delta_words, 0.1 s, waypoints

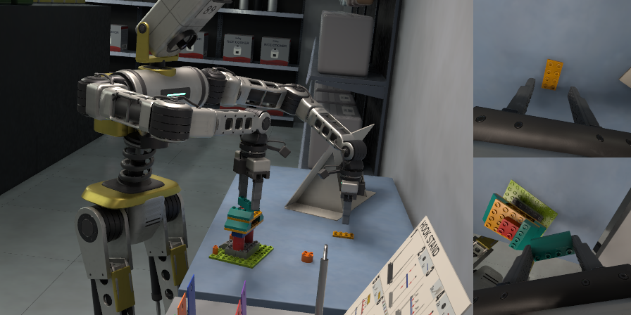R 68 495 1588, 0 100 0, 43 0 -90, 62. L 378 612 1869, 1 100 0, 18 0 98, 55. Base. Camera 675, 2 23 97, 100 -7 0

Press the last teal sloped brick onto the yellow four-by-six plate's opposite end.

R right 4 up 9 away 55 ccw 22 close 10 L left 1 B500500500
